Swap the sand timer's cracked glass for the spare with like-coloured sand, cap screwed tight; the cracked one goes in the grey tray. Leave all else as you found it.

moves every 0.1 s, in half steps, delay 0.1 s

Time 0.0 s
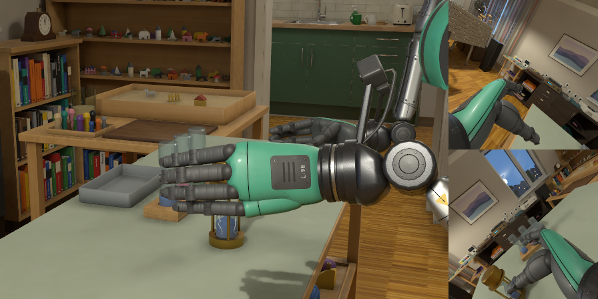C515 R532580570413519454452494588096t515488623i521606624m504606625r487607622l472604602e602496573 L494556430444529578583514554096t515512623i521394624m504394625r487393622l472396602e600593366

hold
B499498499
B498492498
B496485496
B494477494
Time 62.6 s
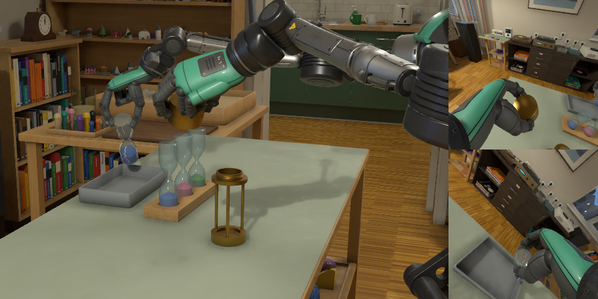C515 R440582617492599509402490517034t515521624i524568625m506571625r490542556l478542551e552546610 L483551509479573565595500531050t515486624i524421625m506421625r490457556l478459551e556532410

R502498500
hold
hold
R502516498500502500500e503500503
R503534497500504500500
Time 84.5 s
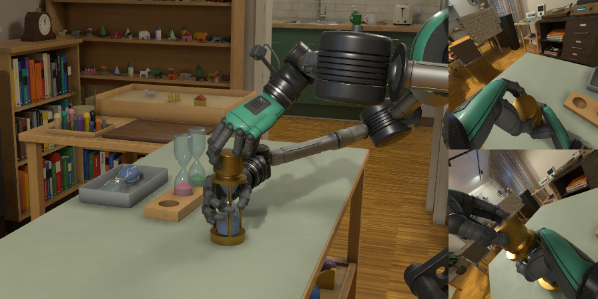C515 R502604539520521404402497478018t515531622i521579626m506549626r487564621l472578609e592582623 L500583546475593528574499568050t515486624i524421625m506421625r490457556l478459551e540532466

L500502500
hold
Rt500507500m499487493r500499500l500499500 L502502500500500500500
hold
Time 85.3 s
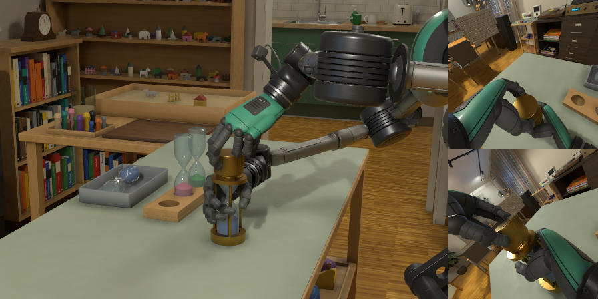C515 R502604539521521404403496478020t516529623i521579626m504549626r487563621l472577609e592582622 L500583546479593530581499559050t517486624i524421625m506421625r490457556l478459551e539532462

R500500498502492498500t500507499l500499500 L495504495500572500500t499479497e499494422
R502502498502492498500 L495502497498592498500
R502502498500492498500 L495502497498598498500
R500502498500490498500 L494504499500596498500e510514428
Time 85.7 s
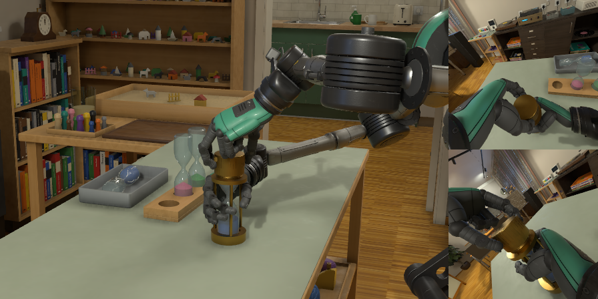C515 R503604539525521406404496473020t516529623i521580626m504549626r487563621l472576609e591582622 L500583546497593536599499511050t516487624i524422625m506421625r490457556l478459551e540531449

R500502500500490498500t499505499i500501500m501487492l500499500 L496506499500590498500
R500502500500492500500 L496506501500584498500e506506475
R498502500500492500500 L496504501502578498500
R498500500500492498500 L496504501502576498500
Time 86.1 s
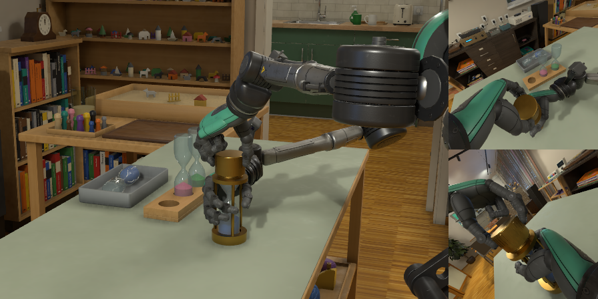C515 R504604540532521407406496467021t516529623i521581626m506548626r487563621l472575609e588583621 L500583546521593529582499443050t516486625i524421625m506421625r490457556l478459551e541534439

R498500500500492498500 L496504501500578498500
R500500500500492500500 L495504503498584498500
R500500500500492500500 L497504503500590498500
R500500502500492500500 L499504504500586498500
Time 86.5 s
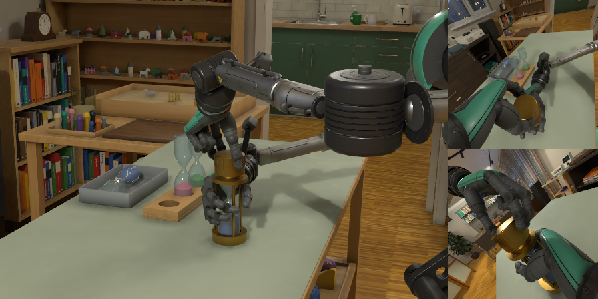C515 R504604539536521409407496463021t516529623i521581626m506549626r487563621l472575609e587583620 L499583546533593514542499409050t516486625i524421625m506421625r490457556l478459551e540542446

R500500502502492500500 L499504504500574498500t499480497i499510499e502494611
L502502500500546498500
R498500500
L501502496498504500500
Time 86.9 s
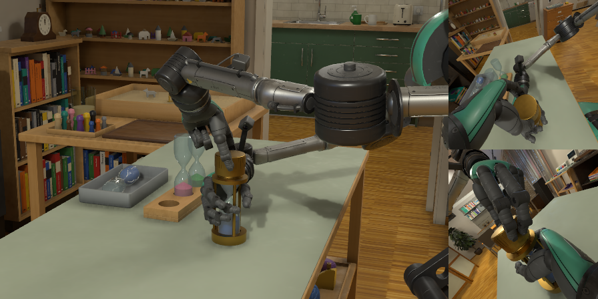C515 R504604540540521411409496459021t516529623i521581626m506549626r487563621l472575609e585582619 L500583547536593500500500400050t515486625i524421626m506421625r490457556l478459551e540543466

Rt501506499l501499500
hold
Lt502485498i499508499m500508499
L497500497500494498500t500495500i500503500m500503500
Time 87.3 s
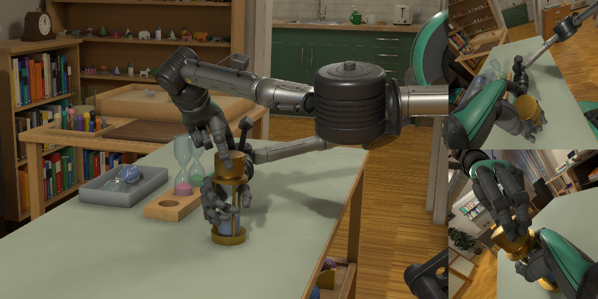C515 R504604540539522411409496459021t516529622i521581626m506549626r487563621l473574609e585583619 L500583547536593499499500400050t514486624i524421626m506420625r490457556l478459551e540543467

R500500500500502500500 L495498497500486498500t500501500i500499500m500499500
L497498495500468498500t500501500i500499500m500499500
R500500498500504500500 L499500494500450500500t500502500i500498500m500498500e496496417
R498500498500508498500 L502500492500432500500t500502500i499498500m500498500
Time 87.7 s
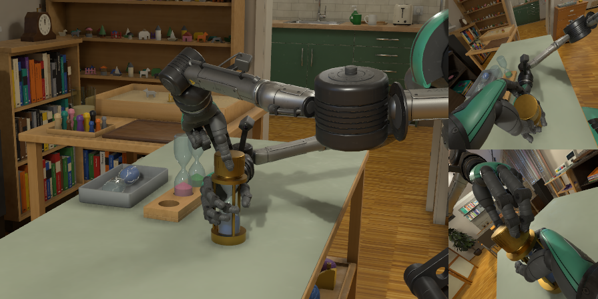C515 R504604540538521410408496460021t517529622i521581626m506548625r487563621l473574609e586583620 L499583547537593508521500402054t514488625i524419626m506419626r490457556l478459551e539544456

R498500498500510498500 L504498493500418502500t500504500i499497500m500497500e505458405
R500500498500508500500 L506500493500418502500i499497500m500498500e511438423
R500500498500506500500 L506500493502424500500i500498500r500501502l500501501e511430453
R498500498500506500500 L507500497502430498500t501500500r500502504l500501503
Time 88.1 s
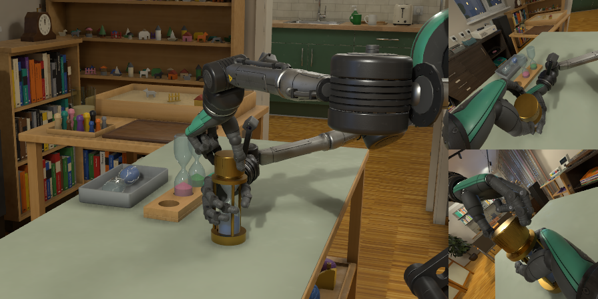C515 R504604540533521408406496466021t516529622i521581626m506548625r487563621l473574609e588582620 L499583546527593525567500426060t514491625i523416626m506416626r490457556l478459551e540536442

R498500498500508500500 L507502497500430498500i500501500r501503505l501503504e508452492
R498500498500508500500 L505498497500428500500r500501506l501501505e502490502
R498500498500508500500 L504498499500426500500e493524513
R498500498500508500500e506494510 L504498501500416502500r500500504l501500503
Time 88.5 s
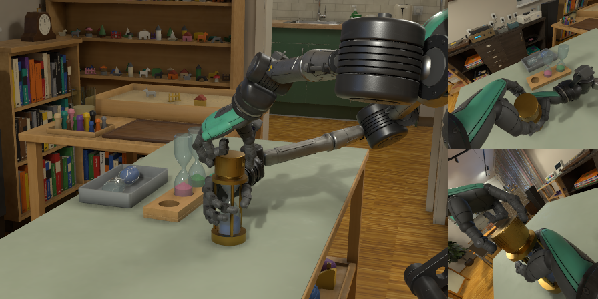C515 R503604539527521406404496472021t516529622i521581626m506548625r487563621l473574609e590583621 L500583546509593536597500476060t514491625i524416626m506416626r490459563l479461556e541528440

R498500500500510498500e508492510 L504498501500402502500l500500502
R498500500502510500500 L503494503502404502500r500500502l500500502
R500500500500508500500 L505498503500416502500
L504500501498444500500r500500501
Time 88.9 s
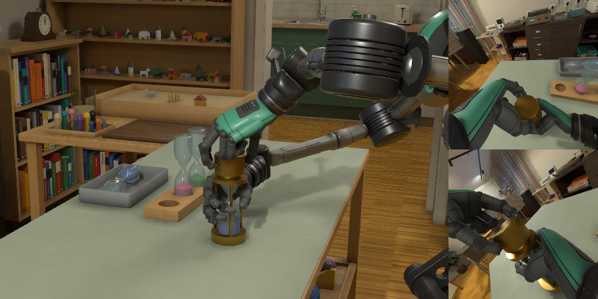C515 R503604539520521404402496479021t516529622i521581626m506548625r487563621l473574609e592582623 L500583546484592535591500542060t514491625i524416626m506416626r490459565l478461559e540528455

L502500500498476500500
L500500498
Lt501499500
hold
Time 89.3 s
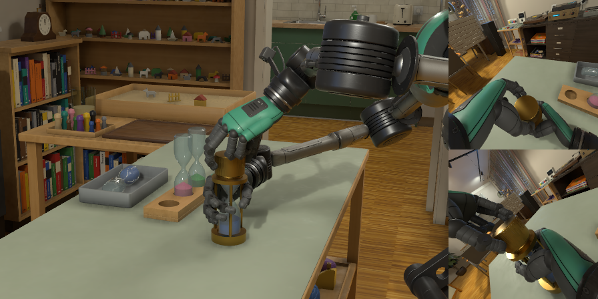C515 R502604539520521404402496479021t516529622i521581626m506548625r487563621l473574609e592582623 L500583546480592533586501551060t515491625i524416626m506416626r490460566l478461559e539528459

hold
L502500502t500501500i500503500m500504500
R498500498500500500500 L501500504i500504500m500505500
Li500504500m500505500
Li500505500m500505500
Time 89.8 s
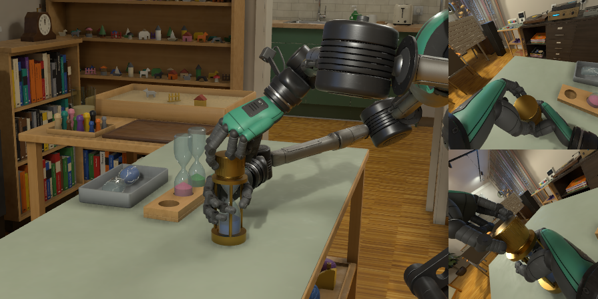C515 R502604539520521404402496479021t516529622i521581626m506548625r487563621l473574609e592582623 L501583546480593532586501551057t515491625i524419626m506419626r490460566l478461559e539528460

R500500498500500500500 Li500505500m500500499
L500500500500504498500t500497500i500502500m500502500
R500500498500498500500 L500500500500518498500t501491499i500503499m500504498r500500498l501500499
R500500498500496500500 L500500500500538500500t501484499i499507499m500508499r500500497l501500497
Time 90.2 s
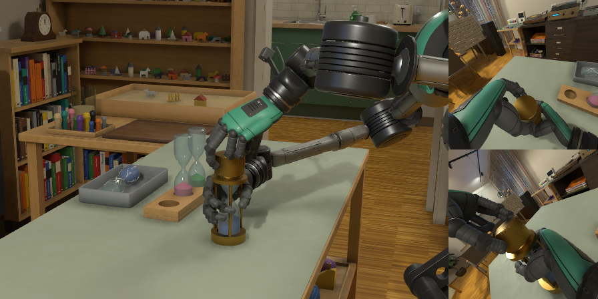C515 R502604539519520404402496479021t516529622i521581626m506548625r487563621l473574609e592582623 L500583546482593533587500548055t515490625i524421626m506420625r490460566l478461559e539529458

R502500500500492500500 L496500499500566500500t501482498i499509499m500509498e504498429
R502500500500490500500 L494500499500590498500t501484498m500509498r500500497
R502500500500490500500 L494502499500594498500t501482497i499512498m500512497r500500497l501500498e511504423
R500500500500490498500 L496504499500588498500l501499498e511482451
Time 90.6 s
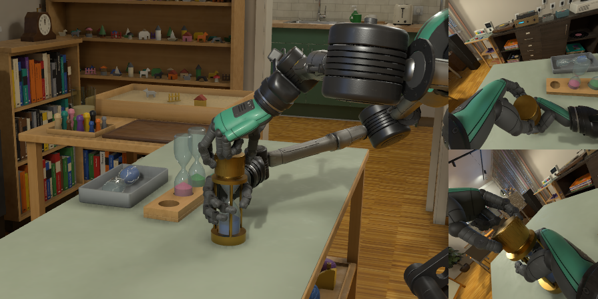C515 R503604539524520405403495475021t517529622i521581626m506548625r487563621l473574609e591582622 L500583546498593537600500506051t515487624i524422626m506422625r490460563l479461556e540529446

R500500500500492498500 L496502499500582498500m500512498r500500497l500499498e508476475
R500500500500492500500 L496502501502576498500l500500498
R502500500502492500500 L496500501502570498500t500482498r500499497l500500498
R502500500502492500500 L496500501500568498500
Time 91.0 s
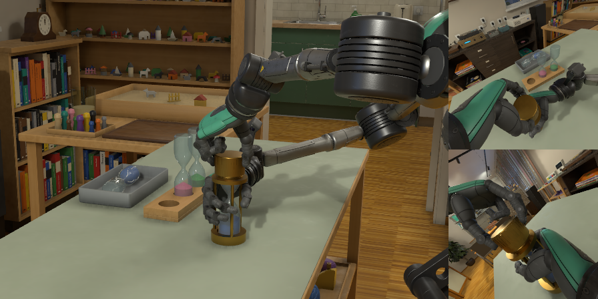C515 R503604539530520407405495469021t517529622i521581626m506548625r487563621l473574609e589583621 L500583547519593532585501447050t515487624i524422625m507422625r490460559l479460554e542528439

R502500500500492500500 L497500503498572498500
R500500500500492500500 L497500503498578498500t500480497i499510499m499510498r499499498l500499499
R500500502500490498500 L497500505501582496500e492536588
R502500502500492498500 L497500503500578498500
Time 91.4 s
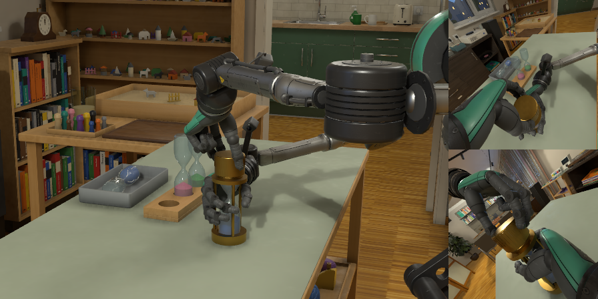C515 R504604539535521409407495464021t517529622i521581626m506548625r487563621l473574609e587583620 L499583547533593517546500411050t515488624i524423625m507423625r490459557l479460552e539540447

R502500500500494500500 L499498504500568500500
R502502500 L502498502500542500500r500499499l500499499
R500502500500498500500 L500498498498516500500
hold
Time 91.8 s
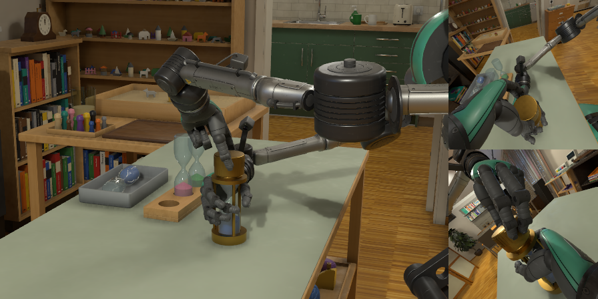C515 R504604540539521410409496459021t517529622i521581626m506548625r487563621l473574609e585583619 L499583547538593501500501400050t515488624i524423626m506423625r490458556l478459551e540542467

hold
L498500498500494500500t501486498i499508499m500508498
L498500498500484500500t500495500i500503500m500503500
R500500500500502500500 L497500495498468502500t500501500i500499500m500499500
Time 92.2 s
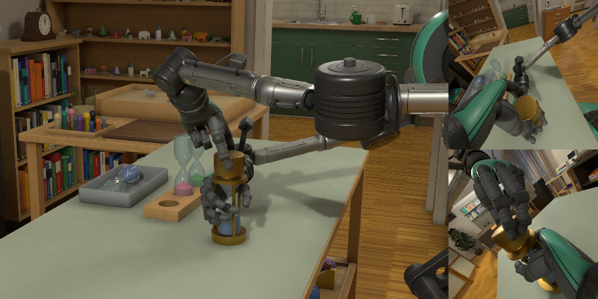C515 R504604540539521410409496459021t517529622i521581626m506548625r487563621l473574609e585583619 L499583547538593501502501400051t514488624i524422626m506422625r490457556l478458551e539543465

R498500498500506500500 L499500494498450502500t500501500i500499500m500499500
R498500498498508500500 L502502492498430502500t500502500i500498500m500498500e502480400
R498500500498508500500 L504500493500416502500t500502500i500498500m500498500e505448405
R500500500500508500500 L505500495502418500500t500505500i500494500m500494500r500501502l500501501e510430428
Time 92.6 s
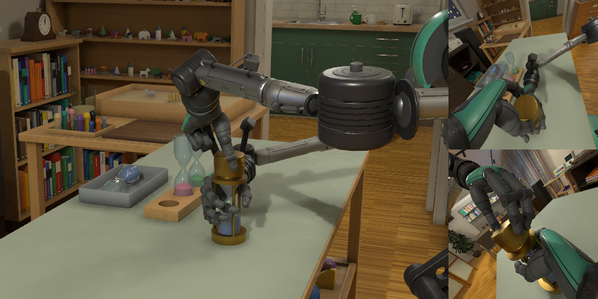C515 R504604540536520409407496463021t517529622i521581626m506548625r487563621l473574609e587583620 L499583547534593515542499409055t514490624i524420626m506420626r490457556l478458551e540538446

R498500498500508500500 L505502495502428500500t501502500i499494500l501503503
R498500498500508500500 L505500495502434500500r500502506l500501504
R498500498500506500500 L507500495500434500500i500499500r500501504l500501503
R498500498500506498500 L507500497500434500500l501500506e504466509
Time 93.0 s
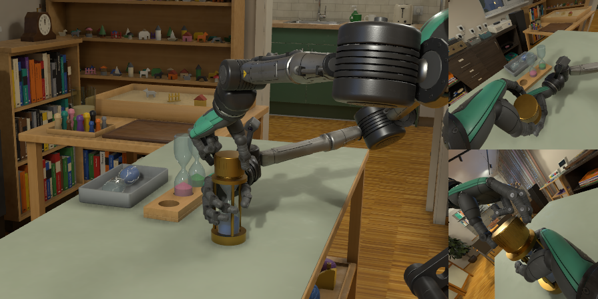C515 R503604539531521407406495468021t517529622i521581626m506548625r487563621l473574609e589583621 L499583546522593530579500439063t515493624i523414626m506414626r490459558l478460553e542526440

R498500498500506498500 L504498501500432500500r500500505l501501504e496510509
R498500498500508500500 L502498500502428500500l501501504
R498500500500510500500 L504496501502412502500r500500504l500500502
R500500500500510500500 L508498502500400502500m500501500
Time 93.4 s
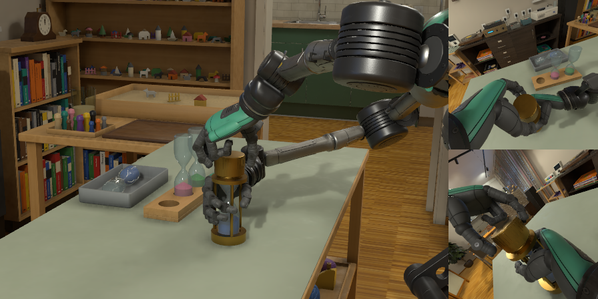C515 R503604539525520405404495473021t517529622i521581626m506548625r487563621l473574609e591583622 L500583546503593538600500493063t515492624i524414626m506414626r490460565l479461559e541523446

R498500500500508500500 L507496504500406502500
R498500500500506500500 L503500503500424500500e500500584
L502500500500458500500
L502500500498486500500
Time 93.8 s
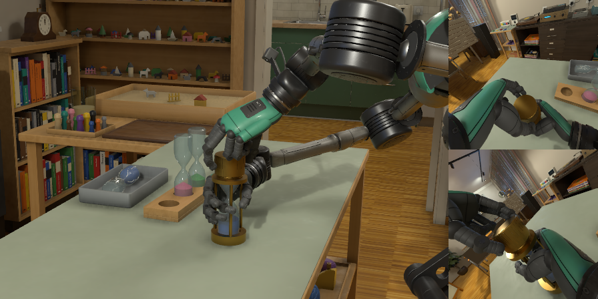C515 R502604539520520404402495479021t516529622i521581626m506548625r487563621l473574609e593583622 L501583547480592533585500552063t515492624i524414626m506415626r490460566l479461560e541522461

hold
hold
Lt500497500i500502500m500504500
R500500498500500500500 Lt500495500i500504500m500505500
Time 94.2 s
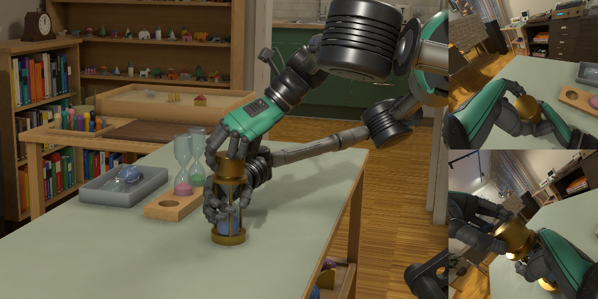C515 R502604539520520404402495479021t516529622i521581626m506548625r487563621l473574609e593583622 L501583547479593532584500554063t515492624i524414626m506415626r490460566l479461560e541522462

Lt500495500m500505500
Lt500495500i500504500m500506500
Lt500496500i500504500m500506500
L500500500500504500500t500501500i500505500m500501500
L498500500500520500500i500505500m500500499
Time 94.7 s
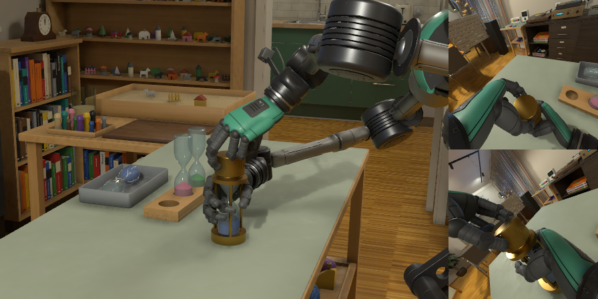C515 R502604539519520404402495479021t516529622i521581626m506548625r487563621l473574609e593583622 L501583547479593532584500554053t515488624i524419626m506421626r490460566l479461560e541522462

R500500498500496500500 L498500500500538498500t500495500i500501500m500504499
R500500498500492500500 L496500499500566498500t501487499i499504499m500508498r500500498l500500498e500502426
R500500498500490500500 L494500499500588498500t501480498i499509499m500511498r500500497l501500497
R502500500500490498500 L494500499500590498500t501481497i499510498e507508422
